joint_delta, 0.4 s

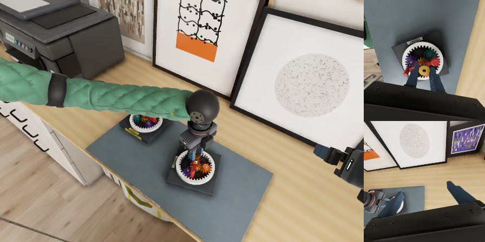R joints 8 79 -17 131 -128 48 38, 663 -407 358, 70 25 -67, 28 -96 -6, 110. L joints 41 17 -65 103 -136 103 153, 629 -86 103, 0 0 -100, 99 -11 0, 26. Torso joints 844. Camera 294 -309 685, 52 44 -73, 68 -74 3

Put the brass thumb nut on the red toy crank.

R501499499500500501499500 L496495499500495499512490
